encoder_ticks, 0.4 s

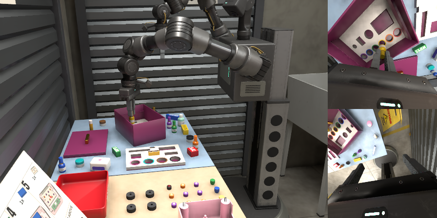R joints 158 -4 -138 97 -25 61 -161, 456 -35 329, 0 0 -100, 0 -100 0, 110. L joints 118 20 -129 81 -66 30 125, 606 248 119, -1 1 -100, 39 92 0, 13. Torso joints 626. Base. Camera 500 1444 553, -3 -94 -33, -100 4 -2
3844,2000,475,3154,1769,2743,214,110,3386,2277,584,2969,1293,2389,3473,13,626,0,0,2048

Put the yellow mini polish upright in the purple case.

3845,2001,475,3154,1769,2744,214,110,3321,2293,620,2971,1291,2324,3473,8,625,0,0,2048
